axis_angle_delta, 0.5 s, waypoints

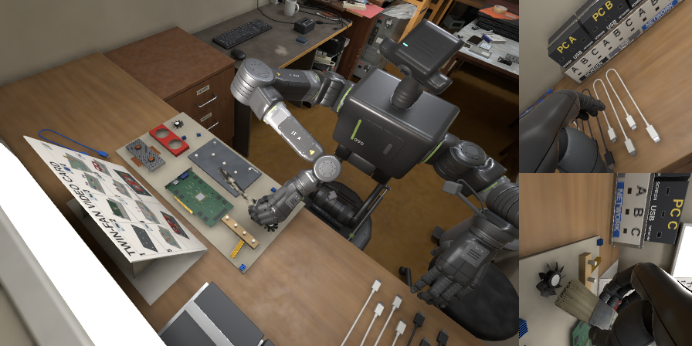R 536 -125 882, 26 -71 -65, 91 40 -7, 33, tips 15 23 124, 21 71 125, 5 70 125, -13 67 122, -28 68 109. L 420 282 957, 0 0 -100, -100 0 0, 96, tips 15 12 123, 21 -106 124, 4 -106 125, -13 -107 122, -28 -104 102. Base. Camera 829 60 1531, -48 -33 -81, -66 75 9

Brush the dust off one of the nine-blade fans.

right position: -0.9 -0.6 -0.1; rotation: 0.77 -0.63 0.01 6.1; gripper: 1.7; thumb: 0.1 2.9 -0.9; index: 0.0 -1.4 -0.3; middle: 0.0 -1.2 -0.4; ring: 0.0 -0.4 -0.1; little: 0.0 0.0 0.0
left position: 0.0 0.0 0.0
base: 0.0 0.0 0.0
